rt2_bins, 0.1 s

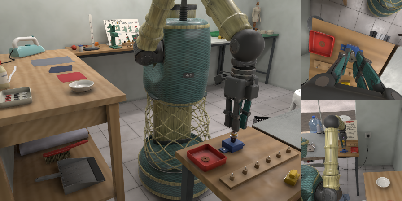R 789 -35 93, 0 1 -100, -35 94 1, 18. Base. Camera 1363 -382 420, -92 13 -38, 15 99 -1

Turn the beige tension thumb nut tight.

0 128 128 128 128 128 127 162 128 128 128
